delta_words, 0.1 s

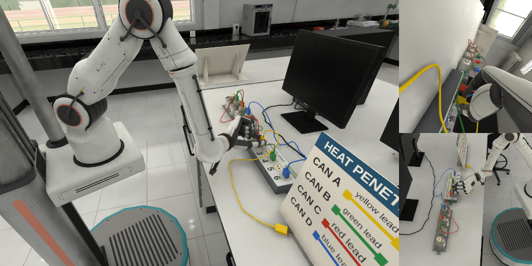R 227 511 693, 94 31 15, -14 -5 99, 7, tips 19 47 177, 22 87 179, 9 64 89, -14 61 80, -31 60 72. Camera 590, -2 56 83, 100 4 0

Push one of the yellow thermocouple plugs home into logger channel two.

R down 3 near 1 tipaway 0 close 7t504520494i504480493m500500501r500500499l501500500
